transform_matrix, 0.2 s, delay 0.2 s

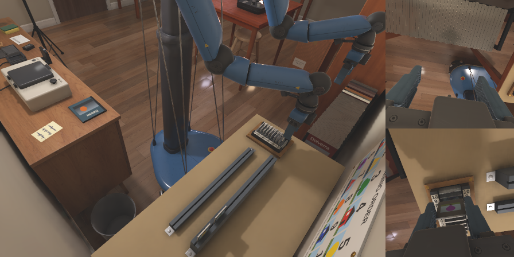R 510 15 102, 0 0 -100, 0 -100 0, 49. L 529 367 205, 0 0 -100, 0 -100 0, 94. Base. Camera 626 -699 739, -44 52 -73, 72 69 5
right matrix: 1.000 0.002 -0.002 0.510 0.002 -1.000 0.001 0.015 -0.002 -0.001 -1.000 0.102; gripper: 0.049
left matrix: 1.000 0.000 0.000 0.529 0.000 -1.000 0.000 0.367 0.000 0.000 -1.000 0.205; gripper: 0.094
base: 0.000 0.000 0.000

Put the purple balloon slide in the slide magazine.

right matrix: 1.000 0.002 0.000 0.510 0.002 -1.000 0.002 0.015 0.000 -0.002 -1.000 0.098; gripper: 0.046
left matrix: 1.000 0.000 0.000 0.528 0.000 -1.000 0.000 0.366 0.000 0.000 -1.000 0.205
